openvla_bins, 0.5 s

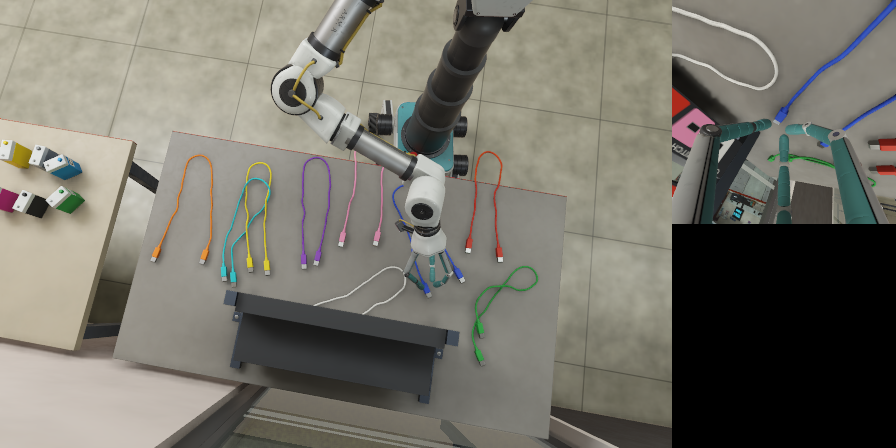R 252 151 1164, 20 70 69, 93 -36 9, 18, tips 0 -29 200, 8 5 199, -8 5 199. Base. Camera 1218, 0 -20 -98

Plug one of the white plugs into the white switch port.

126 131 143 126 128 127 27 128 128 128 128 128 128 128 128 128 128 128 128
